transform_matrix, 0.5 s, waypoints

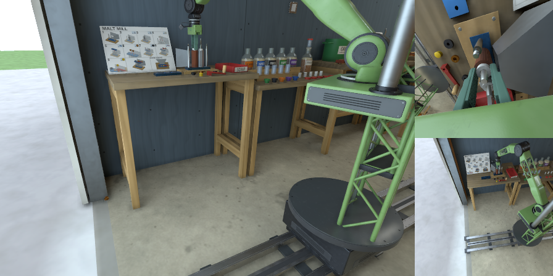R 972 85 935, 0 0 -100, 95 -31 0, 26. Base. Camera -192 1126 1018, 65 -65 -40, -70 -71 1
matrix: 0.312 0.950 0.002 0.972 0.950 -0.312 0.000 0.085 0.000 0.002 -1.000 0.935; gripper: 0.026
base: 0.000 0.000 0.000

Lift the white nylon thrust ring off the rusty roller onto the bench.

matrix: 0.319 0.948 -0.003 0.960 0.948 -0.319 0.004 0.107 0.003 -0.004 -1.000 1.007; gripper: 0.000
